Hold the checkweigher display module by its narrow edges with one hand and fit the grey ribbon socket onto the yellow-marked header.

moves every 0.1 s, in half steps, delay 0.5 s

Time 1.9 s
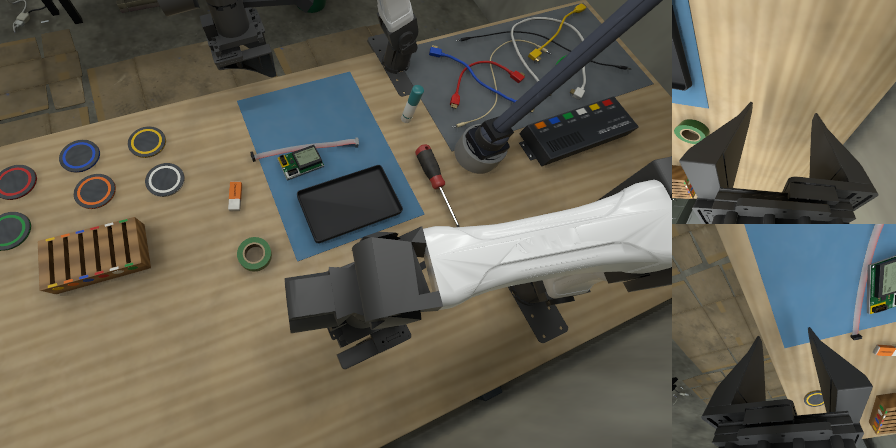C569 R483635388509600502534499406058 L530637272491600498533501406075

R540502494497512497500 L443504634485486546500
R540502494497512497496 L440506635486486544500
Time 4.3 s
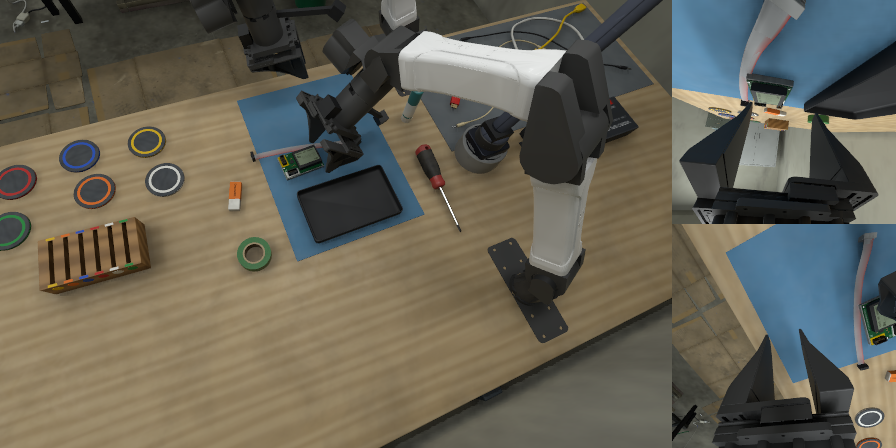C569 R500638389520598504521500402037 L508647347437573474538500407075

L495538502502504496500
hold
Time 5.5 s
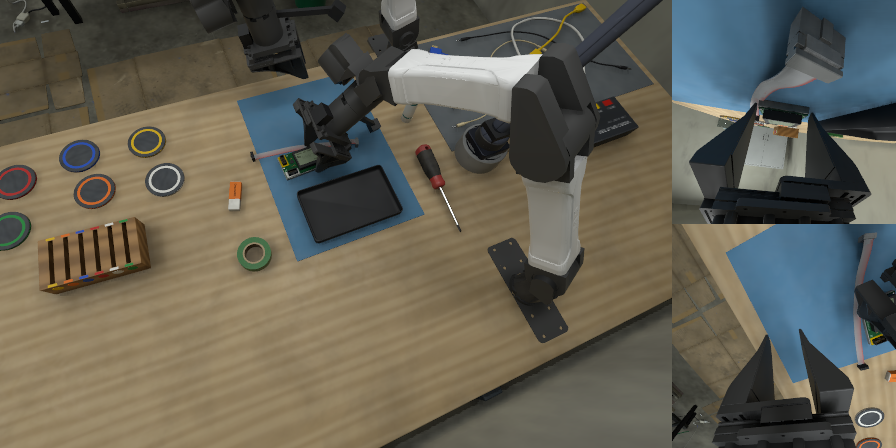C569 R500638389520598504521500402037 L505655351434572480532503405065

hold
hold
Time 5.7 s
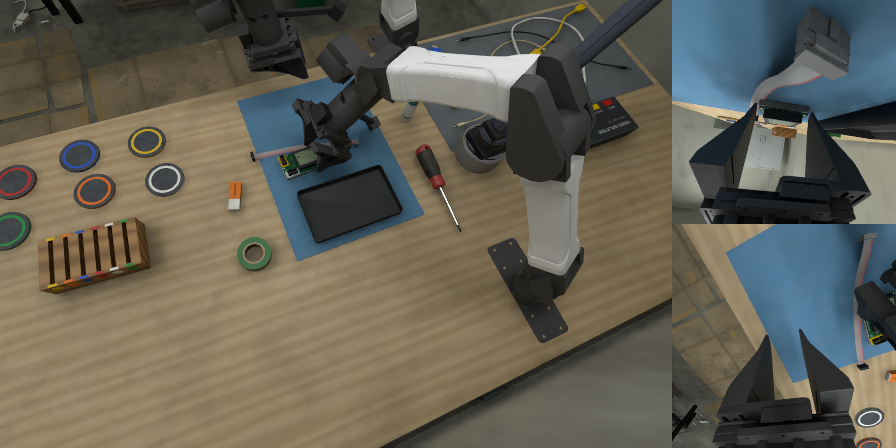C569 R500638389520598504521500402037 L505655351435573479533503406065

L513518506499502493500
R506496492 L511512505
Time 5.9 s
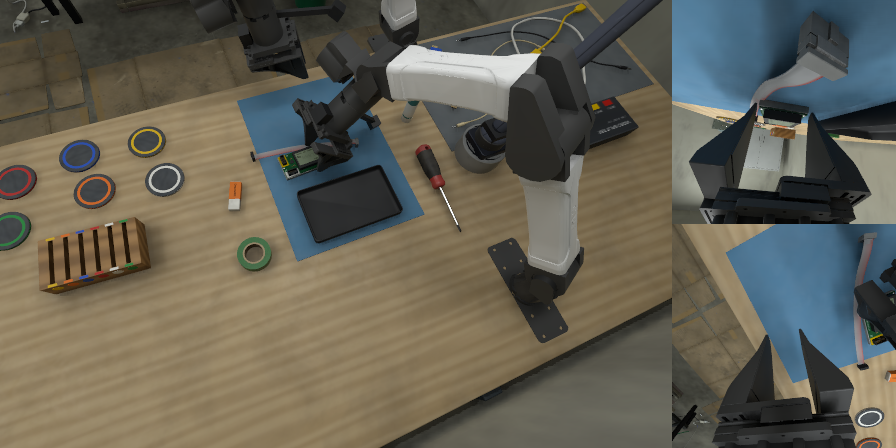C569 R500638389520598504521500402037 L506655351436574479534503406065

R515502483498502499500 L511474501502506496494
R529508469501502498500 L513438495503510499500
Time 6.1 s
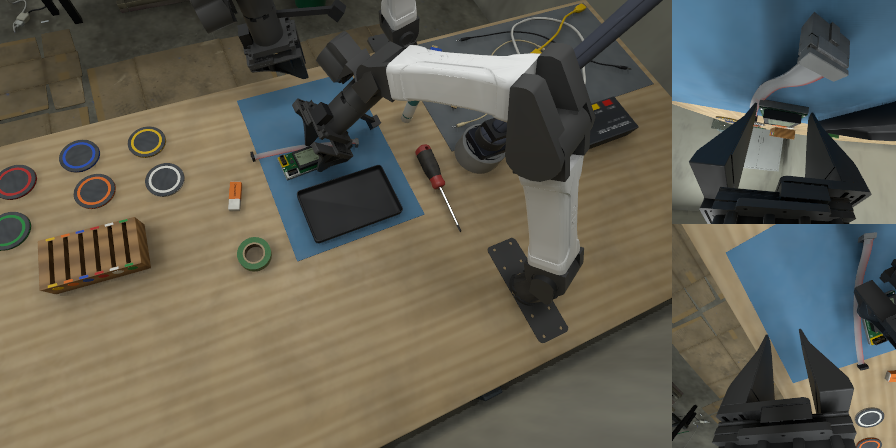C569 R500638389520598504521500402037 L506655352436574479534503406063

R550516448503504495500 L532426479502522501500
R567520432503508493500 L552424462502536501500
R577522419502512492500 L565436450503546503500
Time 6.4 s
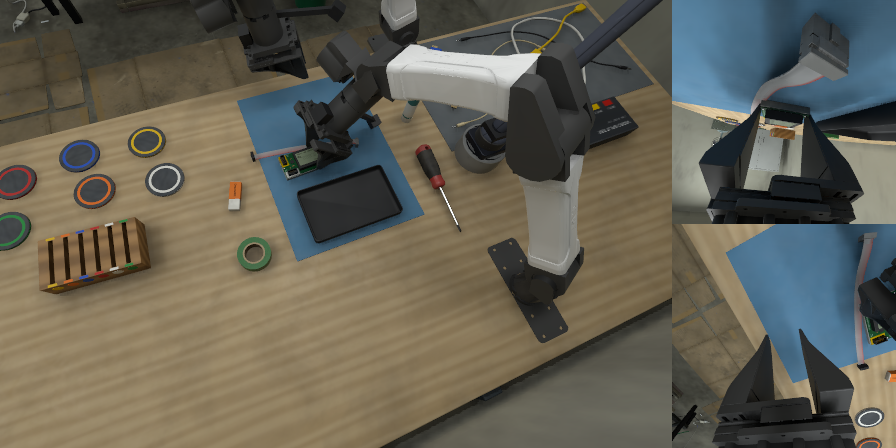C569 R500638389520598504521500402037 L506655352436574479534503406054

R579520413502516492497 L563456450505554504500
R578520411502518492500 L554476454505556504500
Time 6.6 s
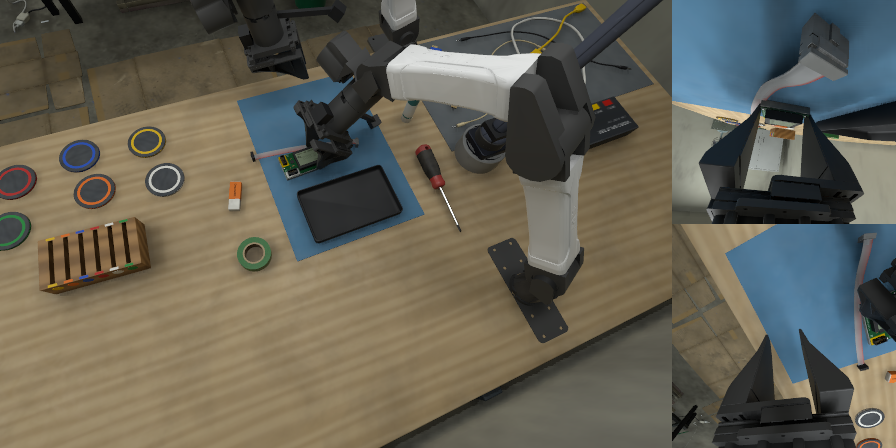C569 R500639388521598504521500402037 L506654352436574479534503406054

R579522409502520492500 L550484457506558505500
R580532407502522490500 L551482460506560505500
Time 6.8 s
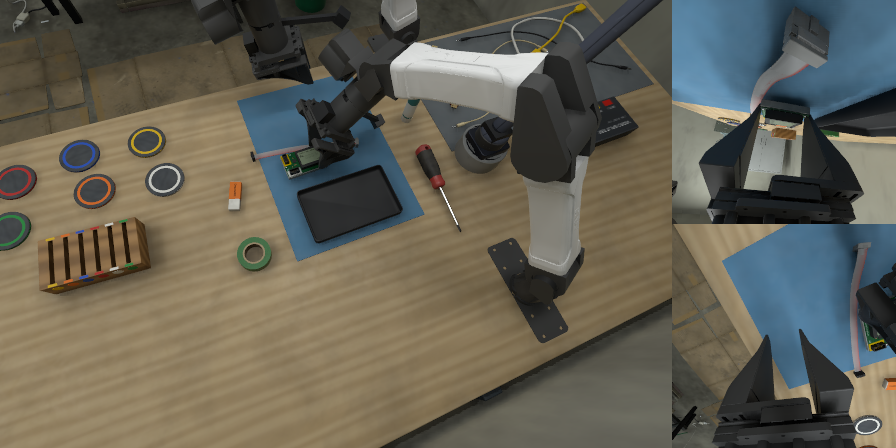C569 R504640385522597506522501402037 L508651350436575481531502405054

R580542411503522488500 L552476464509560509500
R570550424504522486500 L543470474509554509500
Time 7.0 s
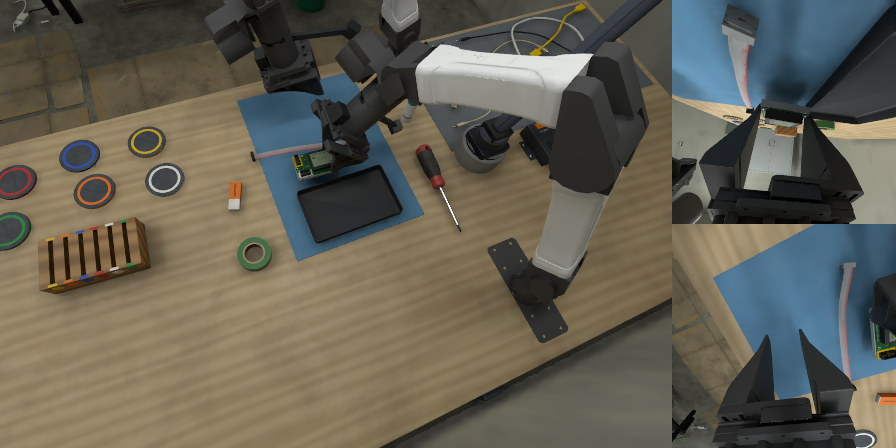C569 R509642380525597507522502402036 L515647345435575487522501402054

R555550442 L530472483508546510500
R534540460 L515478496507534508500
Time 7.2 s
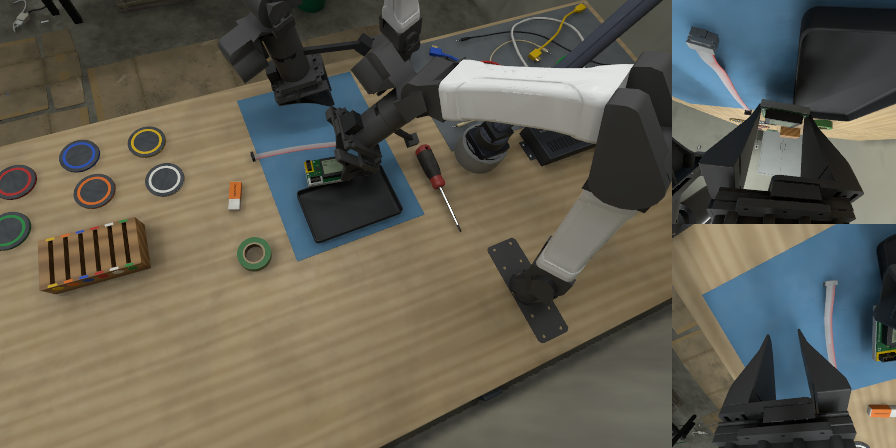C569 R515643374526596508520502402034 L520647340435576494511501401054

R519526473
hold
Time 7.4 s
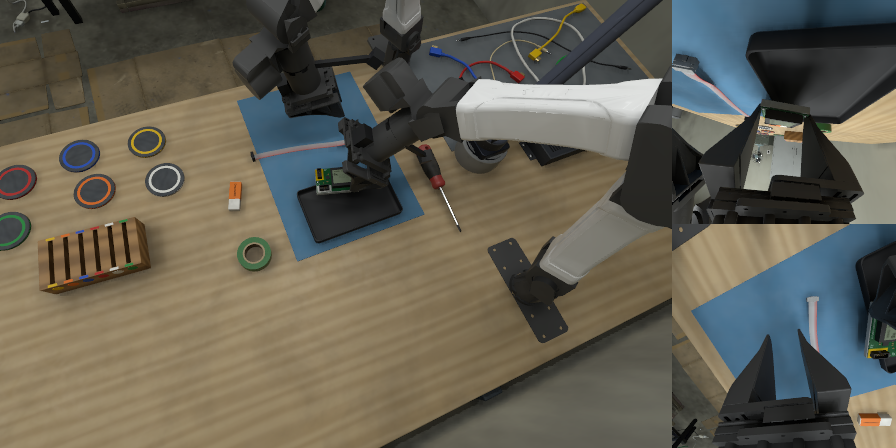C569 R521644368527596507518502402034 L525648335436577501499500400054

R506512492502506496500
hold
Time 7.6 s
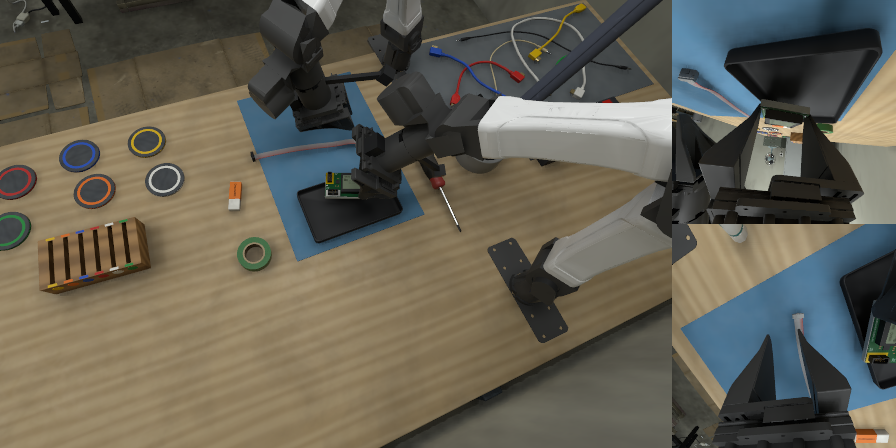C569 R526647362530595508515503401034 L529646331436577509488502401054

hold
R505510498501500498500
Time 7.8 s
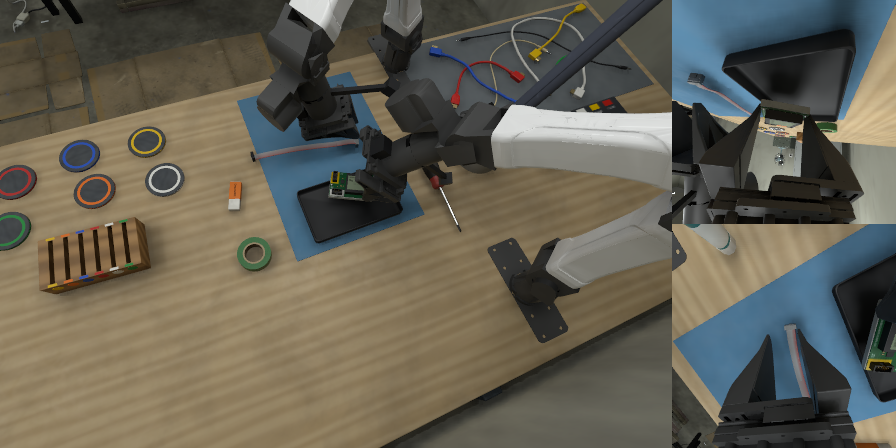C569 R528649360532594507513503401034 L531646330437576515480502402054

R504510500497498501497
R505518498495496502500
